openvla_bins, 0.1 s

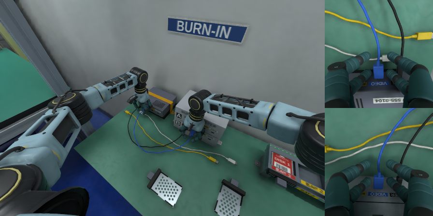R 137 134 609, -1 73 68, -86 -36 36, 25, tips 19 -21 131, 19 20 131, -19 22 131, -19 -22 131. L -115 8 740, -1 73 68, -79 -43 44, 28, tips 19 22 131, 19 -22 131, -19 -22 131, -19 22 131. Base. Camera 576, 0 -72 -70

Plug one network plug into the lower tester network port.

126 128 121 128 137 136 66 128 128 128 128 128 128 128 128 128 128 128 128 130 128 122 128 118 118 60 128 128 128 128 128 128 128 128 128 128 128 128 128 128 128
